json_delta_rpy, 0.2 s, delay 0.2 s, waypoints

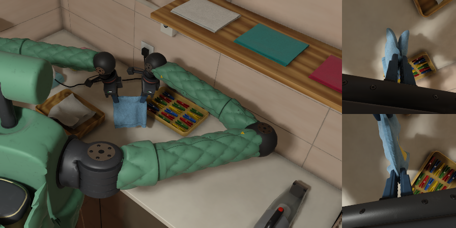R 656 -216 217, 5 23 -97, 95 29 12, 7. L 621 -110 217, 18 -16 -97, 95 29 13, 7. Base. Camera -601 -528 1340, 73 11 -68, 22 -97 8

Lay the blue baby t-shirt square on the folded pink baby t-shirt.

{"right": {"position": {"x": 46.6, "y": 20.7, "z": 0.0}, "rotation": {"roll": 1.6, "pitch": -4.3, "yaw": -10.9}, "grip": 0.05}, "left": {"position": {"x": 66.1, "y": 25.1, "z": 0.0}, "rotation": {"roll": 1.2, "pitch": -4.3, "yaw": -10.4}}, "base": {"forward": 0.1, "left": 0.0, "turn_left": 0.0}}
